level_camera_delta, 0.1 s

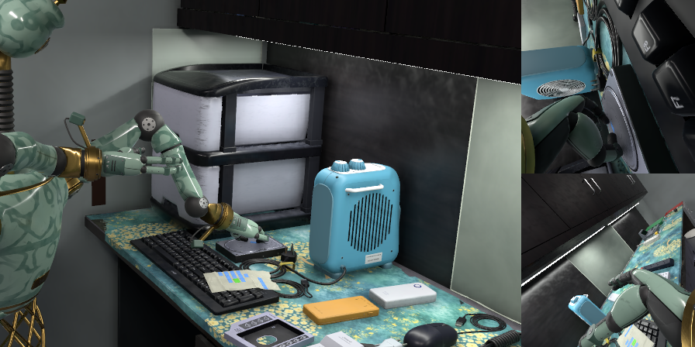R -178 328 1345, 60 4 80, 79 8 -61, 81, tips 13 -10 103, 18 89 104, 3 90 105. L 13 607 1669, 23 62 75, -97 5 26, 10, tips 14 -24 90, 14 -56 92, 5 -36 62. Camera 630, 1 25 97, 100 -5 0

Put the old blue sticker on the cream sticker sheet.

R499500500500500500500 L499504500500500500501t501500500i500500500m500499500
